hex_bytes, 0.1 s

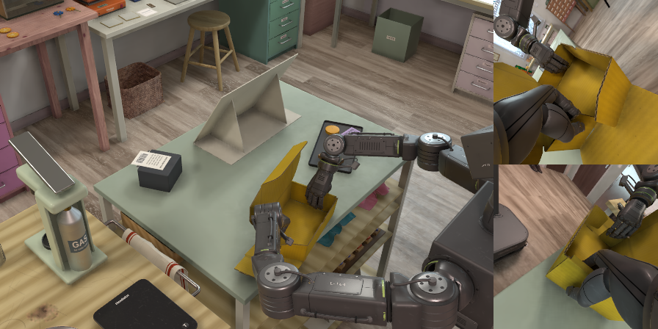R 254 1203 1303, 5 100 7, -55 9 -83, 4, tips 13 32 103, 18 48 104, 4 50 104, -10 52 101, -23 51 92. L 100 1182 1133, -20 98 10, -57 -3 -82, 0, tips 12 -32 103, 18 -42 105, 4 -41 105, -10 -39 101, -23 -42 91. Base. Camera 2027, 1 62 78, 100 -1 0

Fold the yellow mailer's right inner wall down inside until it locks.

8478167FF801808863FFF800800800800800800800800800800800800800800800800800800800800800FFF800800800800800800800800800800800800800800800800800800
